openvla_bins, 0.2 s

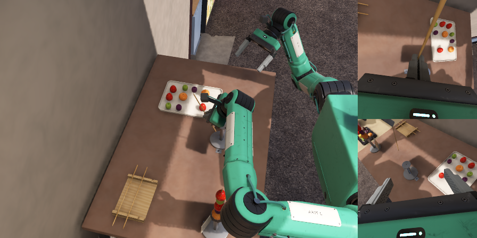R 276 -229 1445, -63 77 11, -62 -58 52, 110. L 101 -13 1310, -41 16 90, 42 -84 34, 2. Base. Camera 1228, 0 -66 -75

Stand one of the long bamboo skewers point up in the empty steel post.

128 128 128 128 128 128 255 145 113 135 123 124 156 1 128 128 128
